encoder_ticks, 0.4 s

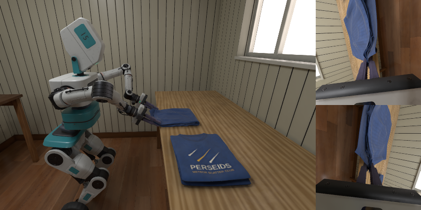R joints 109 29 -130 121 -158 68 30, 577 -118 25, 86 6 -50, 50 0 87, 12. L joints 108 31 -129 122 -159 69 28, 577 128 27, 87 -5 -50, -50 0 -87, 7. Torso joints 221. Base. Camera 524 -1054 507, 5 94 -35, 100 -5 0
3285,2380,573,3425,245,2823,2385,12,3279,2405,580,3433,239,2828,2366,7,221,0,0,2048

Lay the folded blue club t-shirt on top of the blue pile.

3285,2380,573,3425,245,2823,2385,6,3279,2405,580,3433,239,2828,2366,5,221,0,0,2048
